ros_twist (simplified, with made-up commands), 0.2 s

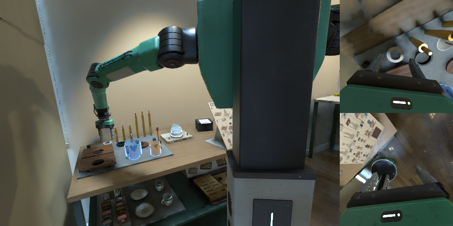R 480 -367 472, 0 0 -100, 0 -100 0, 110. L 467 793 67, -1 -1 -100, -6 -100 1, 74. Base. Camera -578 164 461, 96 17 -22, 16 -98 -7

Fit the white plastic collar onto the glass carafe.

right_twist: {linear: {x: 0.000, y: 0.000, z: 0.000}, angular: {x: 0.00, y: 0.00, z: 0.00}}
right_gripper: {position: 0.110}
left_twist: {linear: {x: -0.006, y: 0.021, z: -0.034}, angular: {x: 0.01, y: -0.01, z: -0.02}}
left_gripper: {position: 0.074}
cmd_vel: {linear: {x: 0.000, y: 0.000}, angular: {z: 0.00}}
